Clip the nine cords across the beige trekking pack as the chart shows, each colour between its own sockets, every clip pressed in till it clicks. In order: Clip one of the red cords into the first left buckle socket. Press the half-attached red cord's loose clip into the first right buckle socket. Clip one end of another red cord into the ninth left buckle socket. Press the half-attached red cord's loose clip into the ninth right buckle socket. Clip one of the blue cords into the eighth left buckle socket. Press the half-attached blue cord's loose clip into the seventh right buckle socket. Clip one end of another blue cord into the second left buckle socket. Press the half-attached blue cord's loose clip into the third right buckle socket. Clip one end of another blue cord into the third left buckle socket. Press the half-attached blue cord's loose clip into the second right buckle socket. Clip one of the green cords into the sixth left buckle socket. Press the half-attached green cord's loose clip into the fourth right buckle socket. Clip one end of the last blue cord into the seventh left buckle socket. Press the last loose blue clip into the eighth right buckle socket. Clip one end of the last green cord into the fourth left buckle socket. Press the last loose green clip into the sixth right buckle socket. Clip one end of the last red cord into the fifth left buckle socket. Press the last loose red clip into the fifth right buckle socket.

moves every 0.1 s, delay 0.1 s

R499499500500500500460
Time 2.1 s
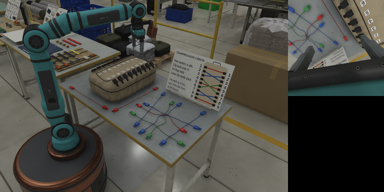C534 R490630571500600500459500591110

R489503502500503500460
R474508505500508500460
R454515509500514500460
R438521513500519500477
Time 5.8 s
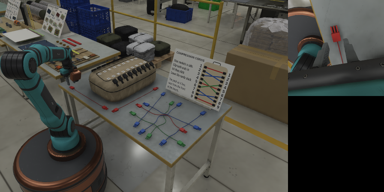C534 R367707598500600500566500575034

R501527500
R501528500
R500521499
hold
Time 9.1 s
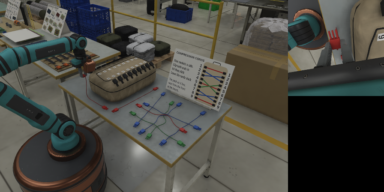C534 R403673567500600501565500576022

R541455463500500498500
R542452463500500498500
R543447462500500497500
R542442463499499497500
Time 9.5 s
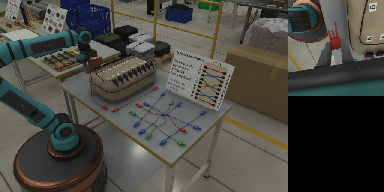C534 R415660557501600502565498576022

R541437464499499496500
R537432468499499495500
R531427472499499494500
R522424480500500493500
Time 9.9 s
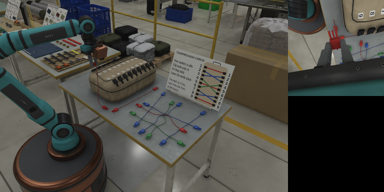C534 R427640546505600502564495576022

R514423488501502493500
R510421497502504492500
R510419505503505491500
R513418513503507492500
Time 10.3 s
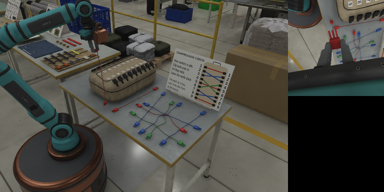C534 R432617543513599503566489575022

R516419520504508492500
R521422527505511494500
R525427534506513496500
R530434542507515499500
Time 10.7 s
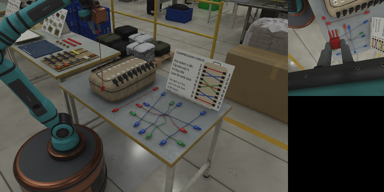C534 R438589550522597505572480566022

R534441550508517501500
R537451558508518502500
R538462564508519503500
R537477569508518504500
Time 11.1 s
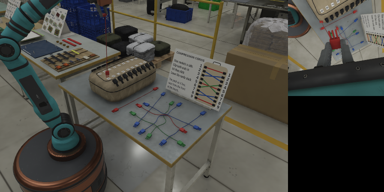C534 R447574563522597508582477553022

R535491572507517504500
R530508572507515503500
R525522571506514503500
R519534569505512503500
